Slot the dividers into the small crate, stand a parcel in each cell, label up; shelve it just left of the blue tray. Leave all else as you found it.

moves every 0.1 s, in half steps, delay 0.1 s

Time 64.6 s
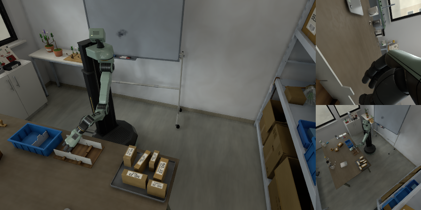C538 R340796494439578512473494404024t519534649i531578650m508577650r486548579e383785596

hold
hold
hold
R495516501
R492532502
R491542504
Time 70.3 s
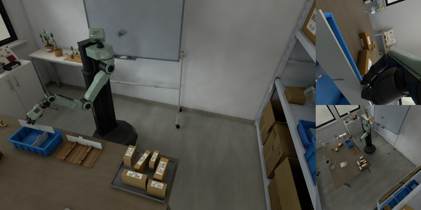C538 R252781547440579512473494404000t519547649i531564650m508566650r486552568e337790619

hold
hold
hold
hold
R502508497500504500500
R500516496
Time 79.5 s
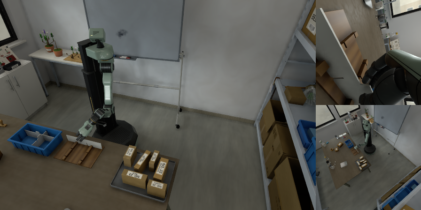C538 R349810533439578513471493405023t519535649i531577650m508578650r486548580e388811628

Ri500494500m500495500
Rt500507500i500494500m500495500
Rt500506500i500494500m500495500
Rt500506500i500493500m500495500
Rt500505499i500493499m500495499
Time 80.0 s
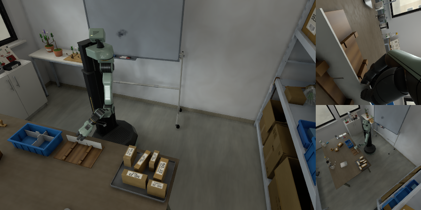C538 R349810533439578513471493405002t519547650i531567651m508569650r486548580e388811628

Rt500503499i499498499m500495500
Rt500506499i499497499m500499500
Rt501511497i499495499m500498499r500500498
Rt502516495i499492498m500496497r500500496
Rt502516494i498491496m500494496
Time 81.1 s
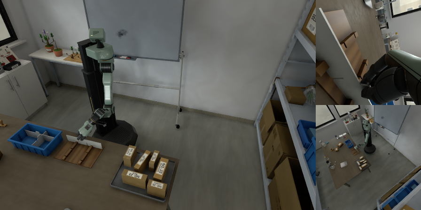C538 R349810533439578513471493405000t519549649i532566651m508568650r486549572e388811628

R500478500
R500460500r500501497
R497448501
R493440500
R475434499r500502499
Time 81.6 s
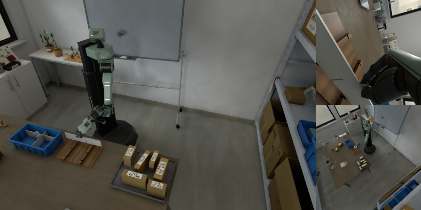C538 R348801533439578512471493405000t519549649i532566651m508568649r486550568e388809624

R455432496
R439430493
R429428494
R423430495
R416436496
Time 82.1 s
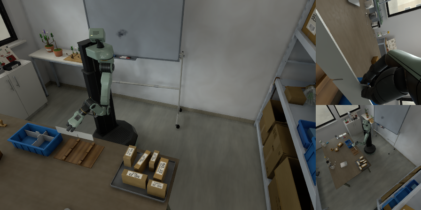C538 R333782532439579513471493405000t519549649i532566651m509568649r486552567e381801613

R409450499
R404460500
R398472501
R397482503
R396492502
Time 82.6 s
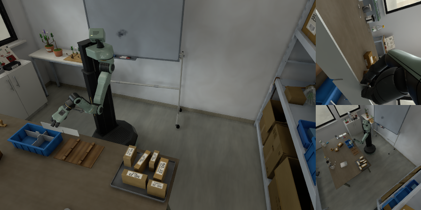C538 R307771531440579513470493405000t519549649i532566651m508568649r486552567e366792605

R396498502
R396502502
R397506503
R397512503
R397518503
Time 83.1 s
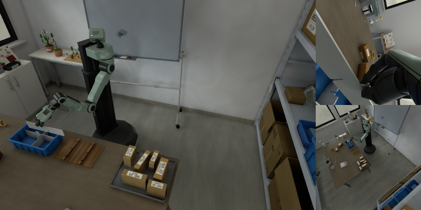C538 R278771532440579514470494405000t519549649i532566651m509568649r486552567e350786606

R397518500
R400522502
R413526501
R429532501
R458534500
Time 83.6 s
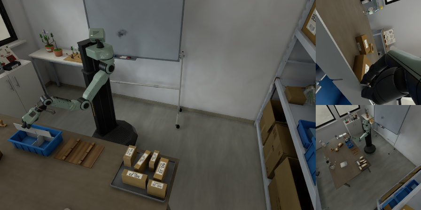C538 R249778532440579514470494405000t519549649i532565651m509568649r486552567e335780610

R484536500
R498524499
Rt503514495
hold
hold
R502502501498502499500
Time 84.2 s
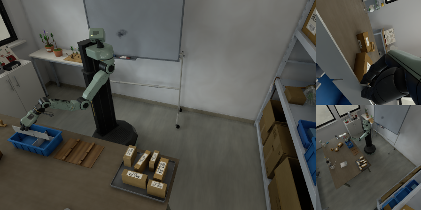C538 R247783532439578513471493405000t520549649i532565651m509568649r486552567e335781611

R502504501496506495500
R502508501
R500512500498502499500
hold
R502502501
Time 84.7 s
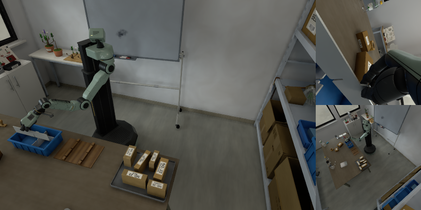C538 R247785532441580513468492406000t520549649i532565650m509568649r486552567e335782612

hold
hold
R500506500
R500514500
R502518501
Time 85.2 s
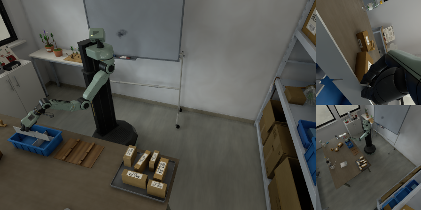C538 R248786532441580513468491406000t520549649i532565650m509568649r486552567e335782612

R502518501
R500510500
hold
hold
hold
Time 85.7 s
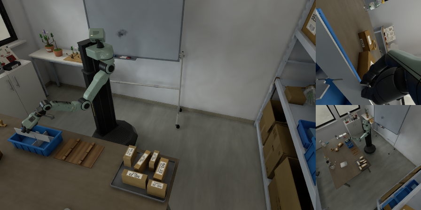C538 R248789532441580513468492406000t520549649i532565650m509568649r486552567e336784613

R500508500
R500520500
R500526500
R502524501
R502514501
hold
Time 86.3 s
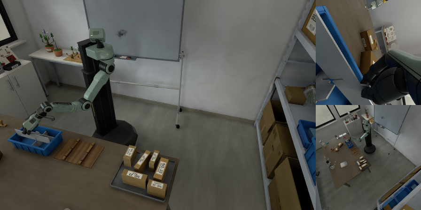C538 R248794532441580513468492406000t520549649i532565651m509568649r486552567e337786614

hold
R499520502
R499542502
R500554500
R500554500
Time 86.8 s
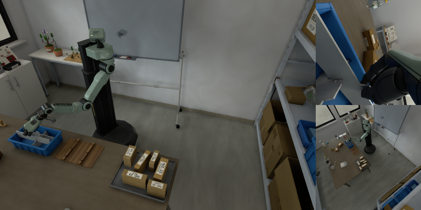C538 R247801532441580513468492406000t520549649i532565651m508568649r486552567e338788616

R502550501
R502540501
R502524501
hold
hold
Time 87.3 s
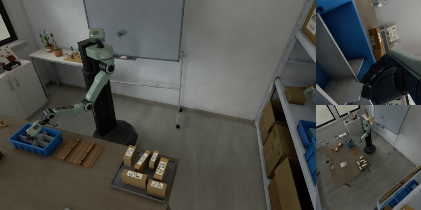C538 R248811532441580513468491406000t519549649i532565651m508568649r486552567e340791618

hold
Rt502507498i499495499m499497499
Rt501500500i500499500m500499500
Rt500499500i500501500m500501500
hold
Rt500499500i500501500m500501500
Ri500501500m500501500
Rt500495499i500506499m500505499r500500501
Rt500492500i499507499m500508500r500498505
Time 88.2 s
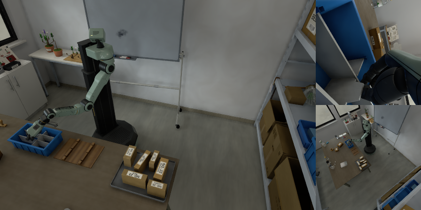C538 R248811532441580513468491406004t519546649i532568651m508570650r486552567e340791618

Rm500506500r500496508
Rt500496500i499502500m500502501r500497508
R500488500m500499500r500499506
R500468500m500498500r500500504
R508452498498498499500m500497500r500500503
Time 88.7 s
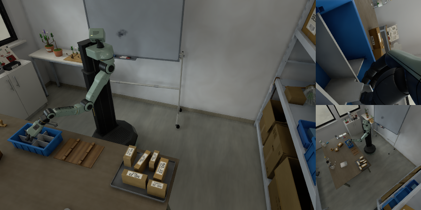C538 R248811532441580513468491406018t519539649i531574650m508577650r486548577e340791618

R523444497498494496500
R548446494495488492500
R573452491491482488500
R588458490490478485500
R593458489490478485500
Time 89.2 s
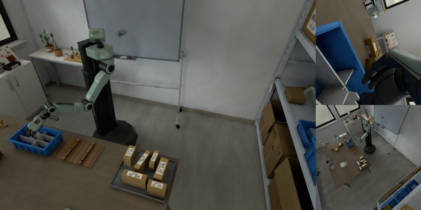C538 R258797531445583504476489404016t519538649i531574650m508574650r486548580e341791617

R594460487492478483500
R594460487493476481500
R592458488493476481500
R592456488494478482500
R592454488495478481500
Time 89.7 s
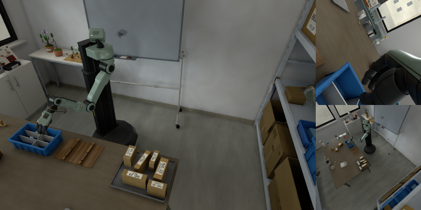C538 R284786527458590486495482402016t519538649i531574650m508574650r486548580e344793618

R593454486495478481500
R590454487495478481500
R590454487496478479500
R590452487496478479500
R590450487498480480500
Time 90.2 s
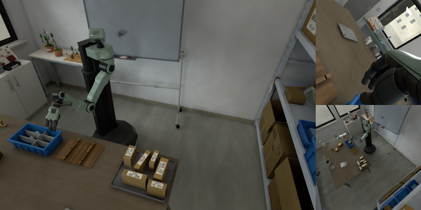C538 R310773523477594475512477403016t519538649i531574650m508574650r486548580e345790613

R590450487498480480500
R590450487498478480500
R588452486501480479500
R588450483501480479500
R589450484501480479500
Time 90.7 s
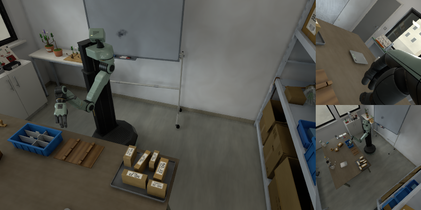C538 R335760520499596471525472407016t519538649i531574650m508574650r486548580e347784605

R588450486501480479500
R589450484501482482500
R588452483501482482500
R588452483503482480500
R588452483503482480500
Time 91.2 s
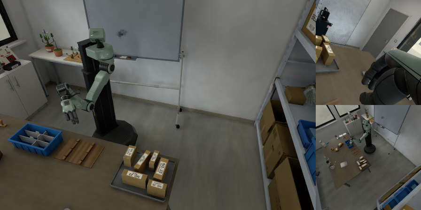C538 R360746516520595474537468413016t519538649i531574650m508574650r486548580e351775596

R588452483504482482500
R588452483504482482500
R589452481504484482500
R589454481506484483500
R585454484505484484500
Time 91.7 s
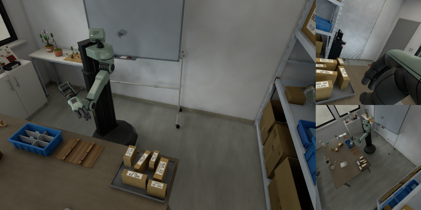C538 R388731511541590485546465418016t519538649i531574650m508574650r486548580e361763585

R578456484505486484500
R565464486504488486500
R547476489502492489500
R526486495501496494500
R510494499
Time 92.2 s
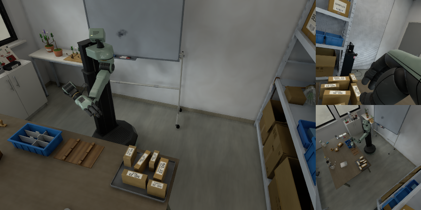C538 R405722508552585494551463422016t519538649i531574650m508574650r486548580e367756580

hold
hold
R502496501
R502484501e500484500
R500466500e500466500
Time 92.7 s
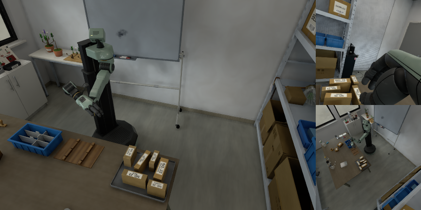C538 R407720507553585494551463422016t519538649i531574650m508574650r486548580e368754580

R499454502e498454499
R499448502e499450497
R500450500e499452497
R500458500e500458500
R500462500e500460500
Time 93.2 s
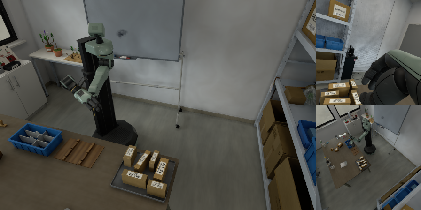C538 R407708508553585494551463423016t519538649i531574650m508574650r486548580e367743580

R500462500e500462500
R502470501e501470503
R502486501e502484504
hold
hold
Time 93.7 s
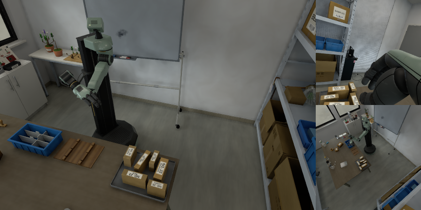C538 R407701508553585494551463423016t519538649i531574650m508574650r486548580e368735580

hold
hold
hold
B505500495
B515500487
B526500478
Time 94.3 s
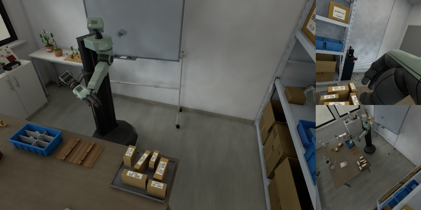C538 R406700507553585494551463422016t519538649i531574650m508574650r486548580e368735580

R504504493 B536499471
R503502495 B545499463
B551498458
R498500499 B555498454
B556498454
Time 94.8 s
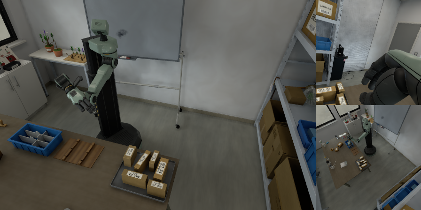C538 R400700490552585487541463417016t519538649i531574650m508574650r486548580e370735567

B555498454
B553498456
B548498461
B539498467
R501498503 B530499475
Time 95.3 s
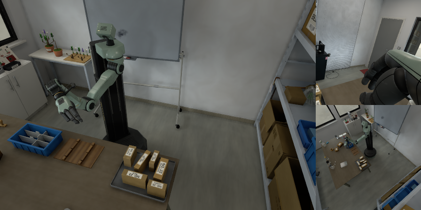C538 R387701467549585479526463411016t519538649i531574650m508574650r486548580e371735549

B520499485
R502496504
R502498504
hold
hold
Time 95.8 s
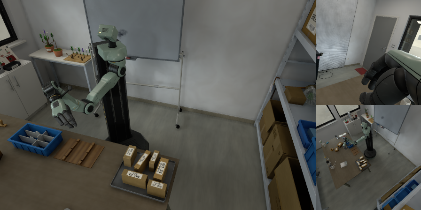C538 R383701461548585477522463410016t519538649i531574650m508574650r486548580e371735543

hold
hold
hold
hold
Rt500499500i500501500
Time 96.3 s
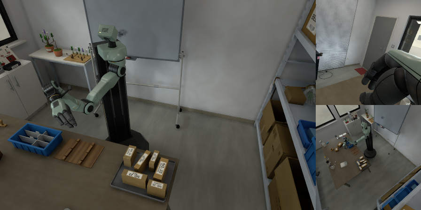C538 R383701461548585477522463410016t519538649i531574650m508574650r486548580e371735543

Rt500490502i499513503m499494496
Rt500472503i498531503m498479474
Rt500460501i495541500m499481455
Rt500461497i491534496m500490456
Ri493519495m501500471
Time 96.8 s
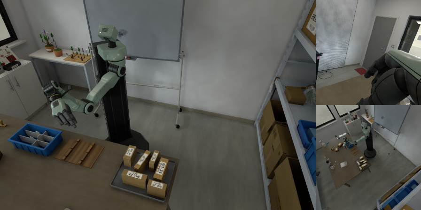C538 R383701461548585476522463410050t519511652i528606653m506553621r486548580e371735543

Ri494507497m501500486
hold
Ri499501500
Ri500495501m500500499
R513508501500496504500t500503501i500490502
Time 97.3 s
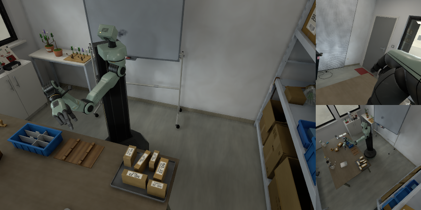C538 R383701461548585476522463410082t519487648i519625648m508552590r486548580e371735543

R533520499499492509500t501507501i500489501
R558536498499488513500t501510501i500494499
R577550500499484518500t500510500
R587556499497480520500t500510500i500496499
R592558500496478521500t500510500
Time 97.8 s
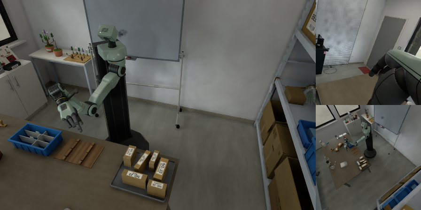C538 R394708462541589479533464413064t520498649i520609650m508552590r486548580e378740541

R592560500495478523500t500510500i500496500
R592560500495480523500t500504500i500495500
R593560498495480520500t500503500i500495500
R593562498493480519500t500503500m500500499
R591562497493480519500t500499500i499500500m500500499
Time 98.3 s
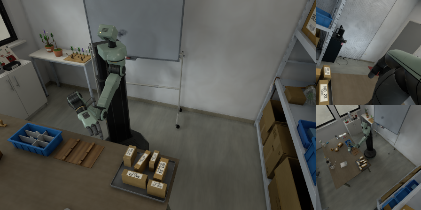C538 R419725461526595482556470423049t520509649i520602650m508552590r486548580e397751540

R590562499493482519500t500499500i500499500m501500500
R591562497491482518500t499500500i500499500m500500501
R589562496490482517500
R589564496490484517500t500501500
R589564496490484517500
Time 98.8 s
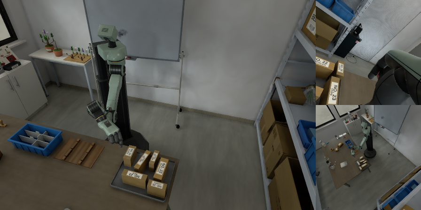C538 R443743460512597477574476437047t519510649i520601650m508552590r486548580e415760543

R589564496490484517500
R589564496488486516500
R591562497487486518500
R592562500485486517500i500501500
R593560501485486517500
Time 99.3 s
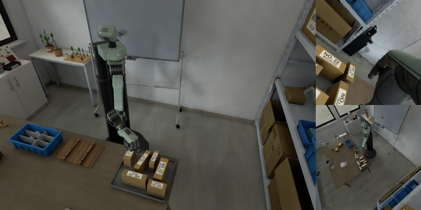C538 R467761459499595468585484451047t520510649i520601650m508553590r486548580e431768550

R593560501485488517500
R595556502483490516500
R596556504483492516500
R597554505481492516500
R596552507481492516500
